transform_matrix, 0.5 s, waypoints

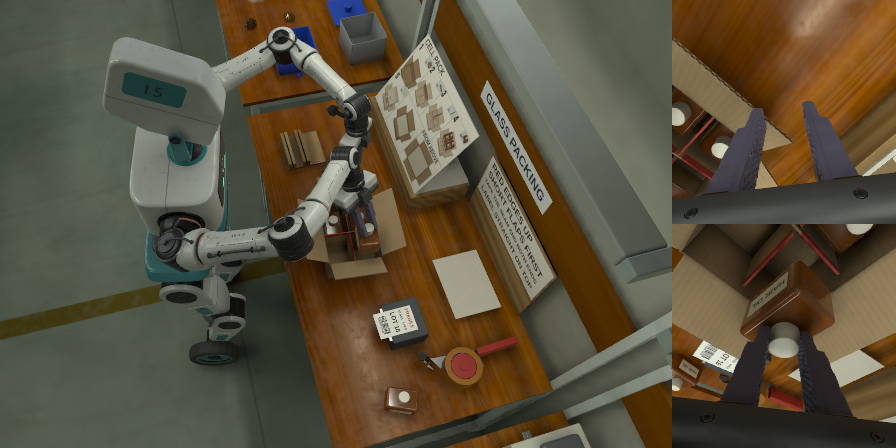R 548 -116 1045, 30 -33 -89, 74 67 0, 29. L 529 127 1013, 4 -7 -100, 52 85 -4, 39. Base. Camera 339 -853 2454, 7 47 -88, 100 -7 5
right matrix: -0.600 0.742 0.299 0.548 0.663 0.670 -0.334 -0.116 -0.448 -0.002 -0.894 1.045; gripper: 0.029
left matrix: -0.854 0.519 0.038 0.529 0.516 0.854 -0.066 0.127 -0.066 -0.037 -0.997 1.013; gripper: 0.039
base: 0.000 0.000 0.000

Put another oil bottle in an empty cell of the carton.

right matrix: -0.630 0.717 0.299 0.549 0.645 0.697 -0.312 -0.115 -0.432 -0.004 -0.902 0.975; gripper: 0.000
left matrix: -0.854 0.519 0.038 0.528 0.516 0.854 -0.066 0.127 -0.066 -0.037 -0.997 1.013
